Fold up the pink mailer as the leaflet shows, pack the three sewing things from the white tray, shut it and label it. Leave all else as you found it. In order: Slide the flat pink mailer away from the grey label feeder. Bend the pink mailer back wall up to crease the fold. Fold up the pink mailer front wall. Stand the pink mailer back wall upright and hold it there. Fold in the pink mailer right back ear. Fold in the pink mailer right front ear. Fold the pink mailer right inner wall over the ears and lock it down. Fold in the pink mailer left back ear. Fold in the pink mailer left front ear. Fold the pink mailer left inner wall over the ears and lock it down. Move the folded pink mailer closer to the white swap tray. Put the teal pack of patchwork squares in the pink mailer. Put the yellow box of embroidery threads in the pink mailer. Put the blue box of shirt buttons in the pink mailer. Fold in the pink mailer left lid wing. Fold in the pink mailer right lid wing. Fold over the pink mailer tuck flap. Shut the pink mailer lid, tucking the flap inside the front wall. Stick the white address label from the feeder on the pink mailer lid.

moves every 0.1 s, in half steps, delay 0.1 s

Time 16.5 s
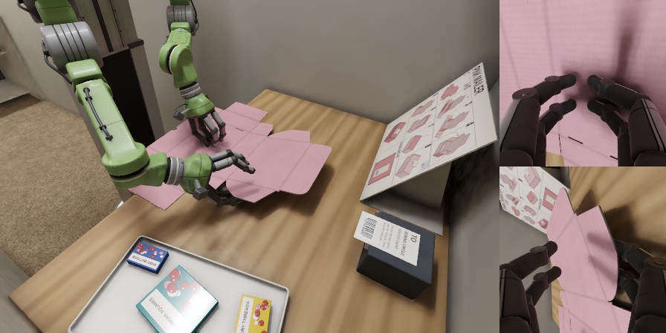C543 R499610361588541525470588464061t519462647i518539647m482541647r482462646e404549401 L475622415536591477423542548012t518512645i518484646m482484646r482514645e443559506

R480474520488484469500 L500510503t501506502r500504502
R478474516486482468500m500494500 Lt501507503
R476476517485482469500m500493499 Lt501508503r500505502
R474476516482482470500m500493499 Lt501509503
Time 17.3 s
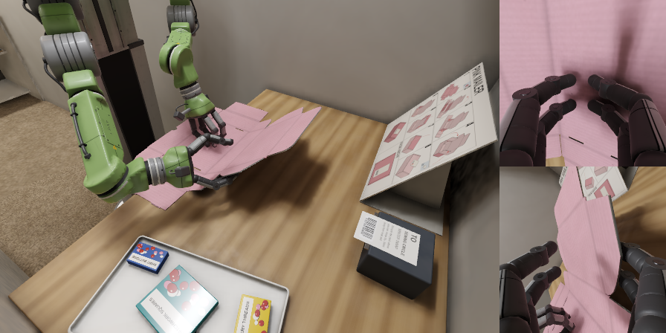C543 R490599369590510542519579442060t519462647i518538647m482540647r482462646e402554401 L476622415536590477423543548014t518514646i518484646m482484646r482515646e443559506

R470484518478482476500 Lt501510503r500506502
R468488517478482476500i500500501m500493499 Lt500511503
R468490517476482478500i500501501 Lt500511503
R468490517474482478500 Lt500511504
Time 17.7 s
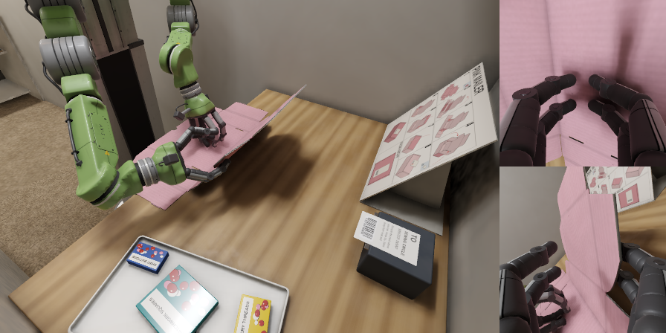C543 R483595372585502553540563433059t519462647i518537646m482538646r482462646e402555399 L476621415536590477423543548014t519514646i518484646m482484646r482515646e443559506

R468492517474482478500
R468494517474482481500e501490488 Lt501511504
R468496517474484481500 Lr500506502
R467496515472486480500 Lt501512504
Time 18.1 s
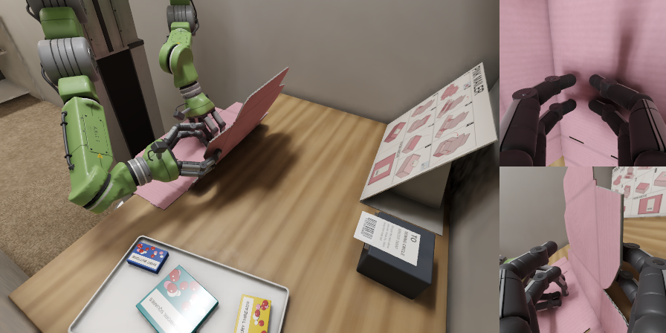C543 R476594376578501563557541429060t519462647i518538647m482538646r482462646e402555398 L476621415536590477423543548015t518515646i518484646m482484646r482516647e443559506

R466498517470488481500
R466500517470490481500m500494500
R466502517470490481500
R467504518472490480500
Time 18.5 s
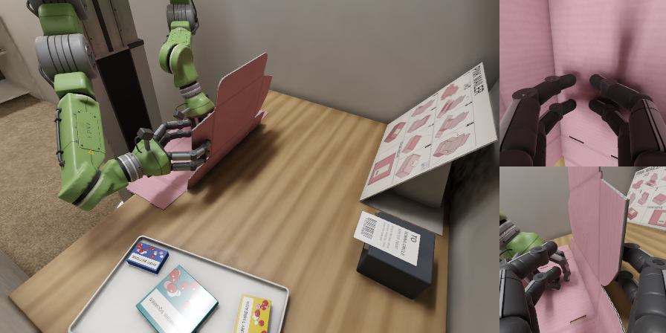C543 R469593380572504569568516428060t519462647i518538647m482537646r482462646e400554400 L476621415536590477423543548015t519515646i518484646m482484646r482516647e443558506

R468506517472490480500 Lr500505502
R468510514472490480500
R468510514475490480500m500496499
R471512513477490481500e497486500 Lt500512503e500510500
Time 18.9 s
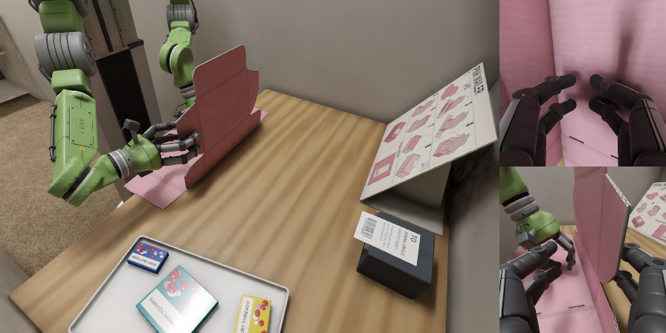C543 R462595383568509572573491432060t519462647i518538647m482536647r482462646e398554403 L476621415536590477423543548016t519516647i518484646m482484646r482516647e443558506

R473512510478490482500m500497499e498482496
R480508508485494487500e498488499
R489504505489496495500e500490500 Le500506500
R505496494487500511500m500497499e499490509
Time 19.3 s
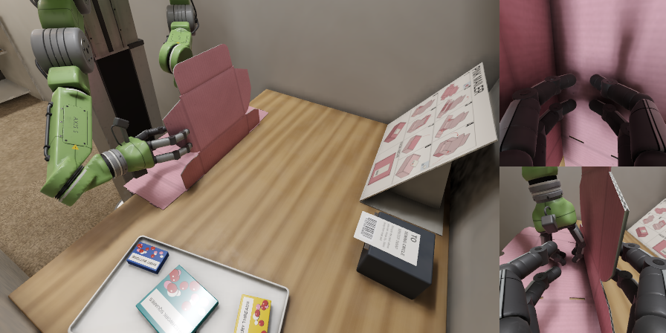C543 R456597386565512575574470440060t519462647i518538647m482537647r482462646e398551403 L476621415536590477423543548016t518516646i518484646m482484646r482516647e443559506

R520488480484506523500e498492516
R530484465481510530500m500498500e501494513 Lt500511503
R536486457480508535500m500499500e503498502 Lr500504501e499504502
R536490450480506535500m500501500e509496487 Le499500502
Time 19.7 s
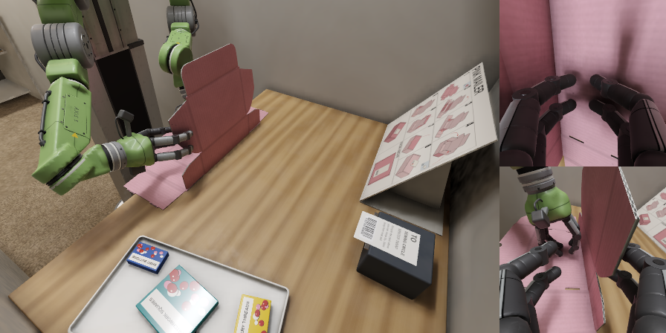C543 R460596382565528571576475441061t519462647i518539647m482535646r482462646e398550405 L476621415536590477423543548016t518516646i518484646m482484646r482516647e443560505

R533494445481506533500m500503500
R524498439481506533500i500498499
R516500433481504533500
R508504427478502531500 Lt500510503
